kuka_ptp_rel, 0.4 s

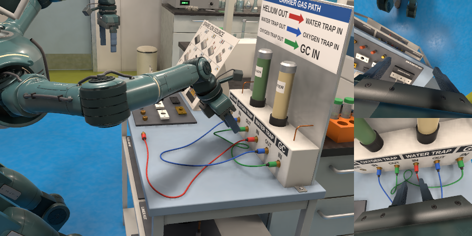R joints 119 66 -117 96 -102 60 43, 578 -404 90, 59 -9 -80, -15 -99 0, 31. L joints 132 44 -110 98 121 -97 50, 430 215 189, 0 0 -100, 0 100 0, 110. Torso joints 281. Base. Camera -19 -1112 512, 46 79 -41, 87 -48 5

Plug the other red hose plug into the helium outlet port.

R: PTP_REL {A1 0.61, A2 14.73, A3 4.62, A4 14.08, A5 16.00, A6 -1.17, A7 -36.38}
L: PTP_REL {A1 -0.02, A2 0.05, A3 -0.02, A4 0.00, A5 -0.02, A6 0.01, A7 -0.05}
